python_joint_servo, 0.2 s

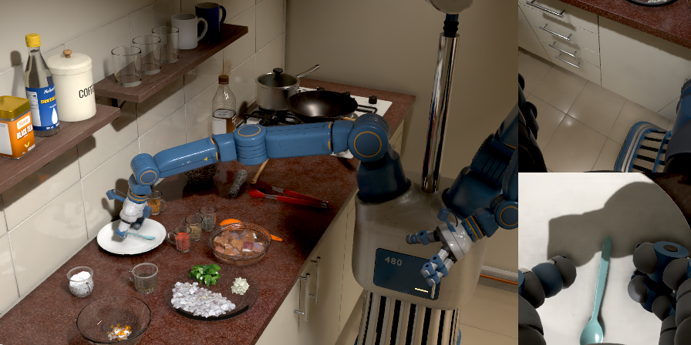R joints 78 77 82 33 78 -68 -49, 327 -800 27, 3 -31 -95, -99 -12 0, 40, tips 0 -33 109, 15 29 110, -15 30 111. L joints -5 20 -17 142 95 41 -71, 390 66 211, 40 -75 -53, -87 -49 4, 115, tips 0 72 116, 15 -71 117, -15 -71 117. Torso joints 267. Camera 1872 283 1191, -81 -35 -47, -40 92 1
right.servo_j([1.366, 1.347, 1.423, 0.575, 1.360, -1.186, -0.857])
right.gripper.move(0.040)
right.move_thumb(0.000, -0.033, 0.109)
right.move_index(0.015, 0.029, 0.110)
right.move_middle(-0.015, 0.030, 0.111)
left.servo_j([-0.087, 0.345, -0.288, 2.477, 1.652, 0.720, -1.238])
left.gripper.move(0.115)
left.move_thumb(0.000, 0.072, 0.116)
left.move_index(0.015, -0.071, 0.117)
left.move_middle(-0.015, -0.071, 0.117)
torso.move(0.267)

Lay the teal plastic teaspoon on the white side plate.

right.servo_j([1.362, 1.348, 1.423, 0.565, 1.361, -1.185, -0.862])
right.gripper.move(0.065)
right.move_thumb(0.000, -0.045, 0.114)
right.move_index(0.015, 0.043, 0.115)
right.move_middle(-0.015, 0.043, 0.115)
left.servo_j([-0.088, 0.345, -0.288, 2.477, 1.654, 0.719, -1.238])
